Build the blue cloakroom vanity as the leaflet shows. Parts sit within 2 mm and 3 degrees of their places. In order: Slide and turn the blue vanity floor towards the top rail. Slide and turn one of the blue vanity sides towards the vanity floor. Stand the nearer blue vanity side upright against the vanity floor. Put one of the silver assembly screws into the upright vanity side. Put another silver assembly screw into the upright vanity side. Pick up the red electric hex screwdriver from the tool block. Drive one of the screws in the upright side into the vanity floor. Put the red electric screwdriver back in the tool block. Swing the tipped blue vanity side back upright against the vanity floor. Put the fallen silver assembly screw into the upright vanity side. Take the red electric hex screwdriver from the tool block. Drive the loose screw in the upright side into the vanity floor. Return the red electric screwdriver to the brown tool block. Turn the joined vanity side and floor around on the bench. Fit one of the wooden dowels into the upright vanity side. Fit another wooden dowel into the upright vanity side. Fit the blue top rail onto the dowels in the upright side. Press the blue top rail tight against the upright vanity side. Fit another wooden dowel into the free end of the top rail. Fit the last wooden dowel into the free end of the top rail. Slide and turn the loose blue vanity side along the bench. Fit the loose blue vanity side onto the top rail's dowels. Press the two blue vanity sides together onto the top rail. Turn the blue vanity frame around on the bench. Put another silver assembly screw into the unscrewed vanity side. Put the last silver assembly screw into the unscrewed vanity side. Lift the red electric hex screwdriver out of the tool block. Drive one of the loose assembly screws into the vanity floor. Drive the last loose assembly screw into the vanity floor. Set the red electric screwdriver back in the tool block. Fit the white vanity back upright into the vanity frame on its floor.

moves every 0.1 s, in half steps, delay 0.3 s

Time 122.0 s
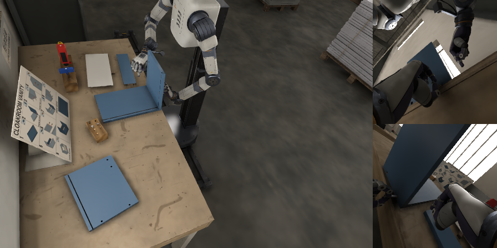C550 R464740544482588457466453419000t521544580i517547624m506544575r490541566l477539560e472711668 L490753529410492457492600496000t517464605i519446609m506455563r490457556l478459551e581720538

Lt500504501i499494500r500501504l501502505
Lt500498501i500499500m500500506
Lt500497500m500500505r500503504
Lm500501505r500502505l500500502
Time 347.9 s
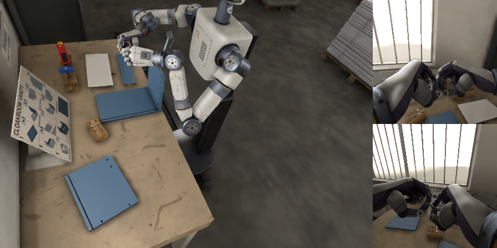C550 R460653468500564423417457464000t518536606i519552608m507545563r490543556l478541551e460667587 L462650466441560554581545538000t518465605i519447607m506457572r490460564l479461558e540707425

Lm500500497r500500497l500500498
Li500505498m500500497r500500497l500500498
Rt500503499i501496498 Lt500496498m500500497l500500498
Rt500501499i500499499 Lm500500497r500499498l500499498
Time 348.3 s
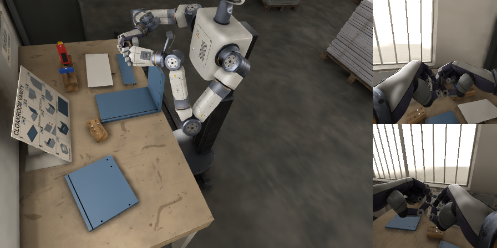C550 R460653468500564423417458464000t518536606i519552608m507545563r490543556l478541551e460667587 L463650466441560554581545538000t518464606i520446608m506457568r490460561l479461555e540707425

Rt500499500i500501500 Lt500495498i501505497m500500497l500499498
Rt500497500i499503500 Lm500499498r500499498
Rt500495500i499506500 Li501506497m500499498r499499499l500499499
Rt499488500i498513500m500501503r500498503l500500503 Lm500499499r499499499l500499499
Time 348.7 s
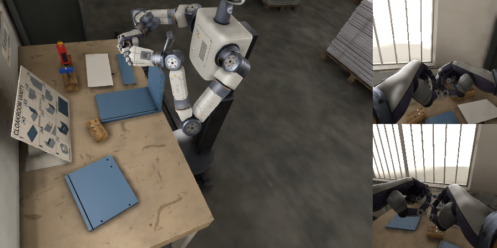C550 R460653468500564423417458464000t518535606i519553608m507545563r490543556l478541551e460667587 L463650466441560554581545538000t518464606i519447608m506456565r490460558l479460552e540707425

Rt499491500m500498507r500497504l500499503
Rt499498500i499507500m500499508r500498506l501498506 Lr500498499
Rt500502500m499499507l500499503
hold
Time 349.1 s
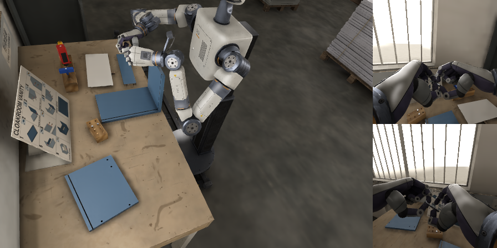C550 R460653468500564423417458464014t517525606i518564608m507544566r490541559l478541553e460667587 L463650466441560554581545538000t517464606i519447608m506455563r490459557l478459551e540707425

Rm500500503r500500502l500500502 Li502506496
Rr500500502
R500498500r500500502
R500490512r500500502l500500502
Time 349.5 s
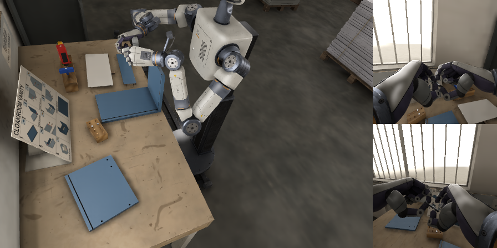C550 R460653468500564423417458464013t517527607i517567608m506543573r490540563l478540556e460667587 L463650466441560554581545538000t517464606i519447608m506455563r490457556l478459551e540707425

R501480523
R499474532
R500472533
R500472533l501499500
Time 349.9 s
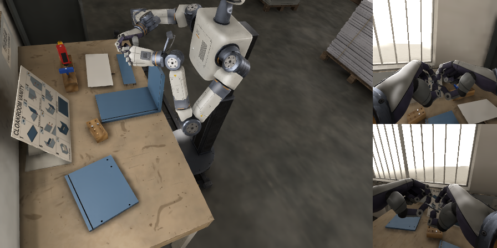C550 R460652470500564423417458464013t517527606i517567608m506543574r490540566l478540559e460666589 L463650466441560554581545538000t517464606i521447608m506455563r490457556l478459551e540707425

R499474529 Lt502495498i499506496
R499484517
R500494507
hold
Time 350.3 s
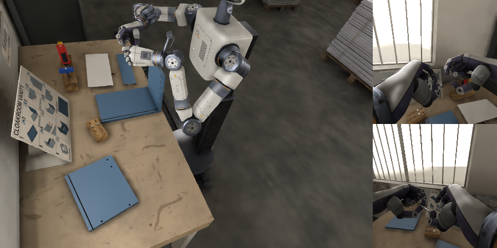C550 R460646476500564423417458464013t517527606i517567608m506543574r490540566l479539559e461662595 L463650466441560554581545538000t517464606i520447608m506455563r490457556l478459551e540707425

hold
hold
L493512497498492501500e510502489
L486524490498482501500e520504483
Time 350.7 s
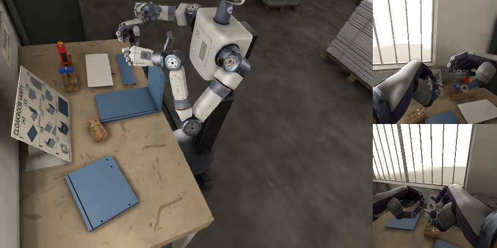C550 R460645477500564423417458464013t517527606i517567608m506543574r490540566l479539559e461661596 L463650466441560554581545538000t518464606i519447608m506455563r490457556l478459551e540707425

L478540483497472502500e528516499
L473550479498466504500e529528527
R500500500 L473556479496460505500e532534532
L480554480494460506500e531524516
L493550478493460507500e535522514
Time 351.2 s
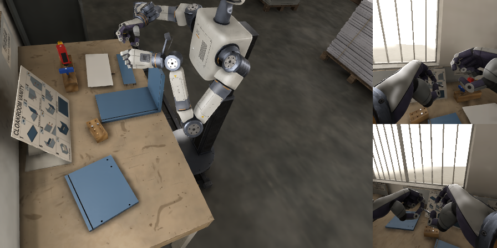C550 R460645477500564423417458464013t517527606i517567608m506543574r490540566l479539559e461661596 L459656464434560545575546548000t518464606i519447608m506455563r490457556l478459551e545710426

L503550475491462508500
L514544474488462510500
L525540477486464511500
L541538479484464512500
